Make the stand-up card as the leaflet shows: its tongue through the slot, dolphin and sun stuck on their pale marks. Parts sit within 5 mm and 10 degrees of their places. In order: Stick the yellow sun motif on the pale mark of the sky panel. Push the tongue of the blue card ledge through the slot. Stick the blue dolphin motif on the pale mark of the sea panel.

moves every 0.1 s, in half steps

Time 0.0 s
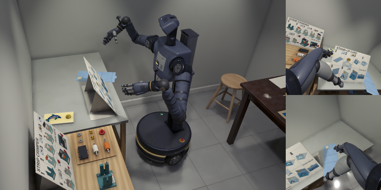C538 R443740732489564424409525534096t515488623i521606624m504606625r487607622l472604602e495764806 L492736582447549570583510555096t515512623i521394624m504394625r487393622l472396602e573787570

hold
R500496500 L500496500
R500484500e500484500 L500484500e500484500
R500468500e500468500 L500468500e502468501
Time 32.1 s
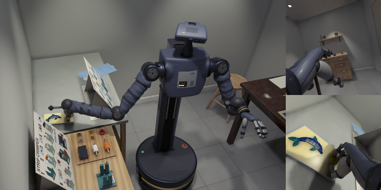C538 R386806577500600500476500597021t516521607i517572608m506544575r490540566l478539559e473768550 L650736482493560420454569556096t515512623i521394624m504394625r487393622l472396602e667780587

Ri501495500
Rt500501500i500495500
Rt500499499i500499499
Rt500502499i500497498m500500498r500500498l501500499
Rt500503499m500500497r500500497l501500497
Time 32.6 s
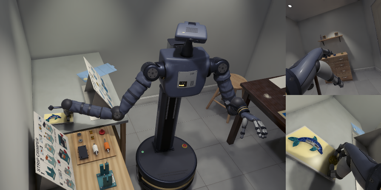C538 R386806577500600500476500597019t517522606i517569607m506544573r490540565l479539559e473768550 L650736482493560420454569556096t515512623i521394624m504394625r487393622l472396602e667780587

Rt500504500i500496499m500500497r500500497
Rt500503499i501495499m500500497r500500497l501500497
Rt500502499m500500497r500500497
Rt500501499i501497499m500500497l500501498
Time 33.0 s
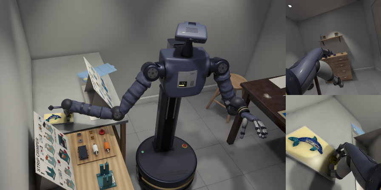C538 R386806577500600500476500597018t517523607i517569608m506544569r490540561l479539555e473768550 L650736482493560420454569556096t515512623i521394624m504394625r487393622l472396602e667780587

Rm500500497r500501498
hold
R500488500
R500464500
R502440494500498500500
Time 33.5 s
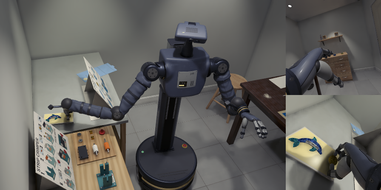C538 R386803577500600500476500597018t517523606i518568608m506544567r490541560l479540554e472768549 L650736482493560420454569556096t515512623i521394624m504394625r487393622l472396602e667780587

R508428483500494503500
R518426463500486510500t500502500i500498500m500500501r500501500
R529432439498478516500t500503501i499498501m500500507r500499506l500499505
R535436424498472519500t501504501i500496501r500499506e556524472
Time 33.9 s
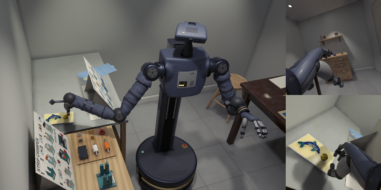C538 R389788570493600499467499594014t517525606i518565607m506543569r490541561l479540556e477768544 L650736482493560420454569556096t515512623i521394624m504394625r487393622l472396602e667780587

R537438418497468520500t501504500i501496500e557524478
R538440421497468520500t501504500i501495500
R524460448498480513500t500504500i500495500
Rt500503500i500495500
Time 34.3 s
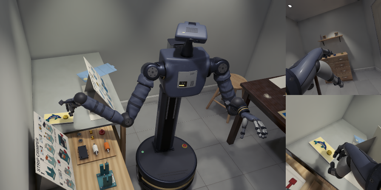C538 R396776555480598495449494586006t518530607i518560608m506544574r490540566l479539559e488772540 L650736482493560420454569556096t515512623i521394624m504394625r487393622l472396602e667780587

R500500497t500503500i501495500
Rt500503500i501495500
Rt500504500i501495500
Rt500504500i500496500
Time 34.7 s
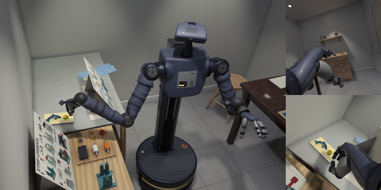C538 R396776554480598494449495586000t518534607i519554608m506544574r490540566l479539559e488772540 L650736482493560420454569556096t515512623i521394624m504394625r487393622l472396602e667780587

Rt500504500
R496502505500502500500t500496500i499510500
R487508518501508496500t499487500i498517499
R479516531502512491500t498482500i497520499
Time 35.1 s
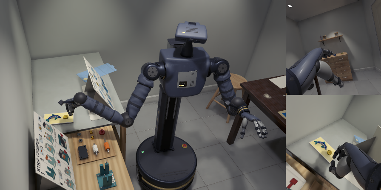C538 R395776556481598495451495587006t518532607i518561608m506544574r490540566l479539559e486771540 L650736482493560420454569556096t515512623i521394624m504394625r487393622l472396602e667780587

R474520541501514488500t498486501i498516500
R473522542501516488500t498491501
R471520541501518488500t500496500
R471520541501518488500
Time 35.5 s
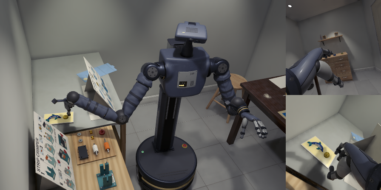C538 R389781564489599498461498592028t515517608i516577608m506544574r490540566l479539559e478767542 L650736482493560420454569556096t515512623i521394624m504394625r487393622l472396602e667780587

R472520544501516488500
R473524542502516491500
R471528541502516491500
R476534535502514491500
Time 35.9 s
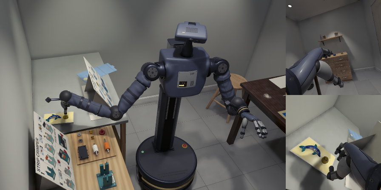C538 R383786573497600499472500596029t516517607i516577608m506544574r490540566l479539559e469763546 L650736482492560420454569556096t515512623i521394624m504394625r487393622l472396602e667780587

R486536522502508494500
R496534509501504498500
R499520502
R500508500
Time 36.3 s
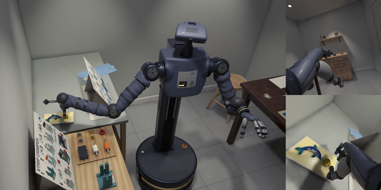C538 R381793576500600500476500597029t516517607i516577608m506544574r490540566l479539559e467762548 L650736482493560420454569556096t515512623i521394624m504394625r487393622l472396602e667780587

hold
hold
hold
R502522501
